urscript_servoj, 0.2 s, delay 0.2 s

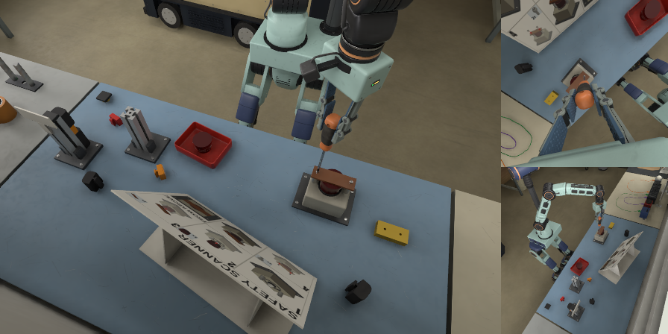R joints -20 23 11 79 -4 79 -116, 492 239 1101, 0 0 -100, -55 -84 0, 32. Torso joints 323. Base. Camera 922 234 1573, -49 -20 -84, -37 93 0
servoj([-0.3410, 0.4060, 0.1907, 1.3702, -0.0740, 1.3757, -2.0310])
rq_move(197)
set_torso([0.323])
set_base([0.000, 0.000, 0.0000])

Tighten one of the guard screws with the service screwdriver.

servoj([-0.4375, 0.3888, 0.0634, 1.3964, -0.0277, 1.3558, -1.3639])
rq_move(254)
